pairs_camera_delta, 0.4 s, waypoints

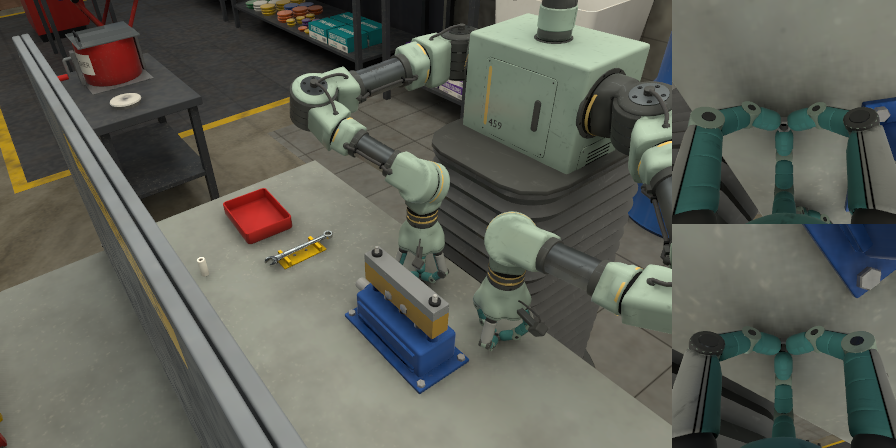R 177 111 1115, 7 79 60, -75 -36 56, 8, tips 0 -12 132, 10 5 132, -10 5 132. L 293 209 972, 8 79 61, -59 53 -61, 9, tips 0 13 132, 11 -6 132, -11 -6 133. Base. Camera 777, -7 -79 -60

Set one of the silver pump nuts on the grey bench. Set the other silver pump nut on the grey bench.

R: position x=+0 y=+3 z=+1 rotation rx=-0.2 ry=+0.0 rz=+0.1 grip=-8 thumb thumb_x=+0 thumb_y=+1 thumb_z=-1 index index_x=-4 index_y=-2 index_z=-2 middle middle_x=+2 middle_y=-1 middle_z=-1 | L: position x=+0 y=+3 z=+2 rotation rx=-0.1 ry=-0.1 rz=+0.1 grip=-9 thumb thumb_x=+0 thumb_y=-3 thumb_z=-2 index index_x=-3 index_y=+2 index_z=-2 middle middle_x=+3 middle_y=+2 middle_z=-2 | base forward=+0 left=+0 turn_left=+0.0
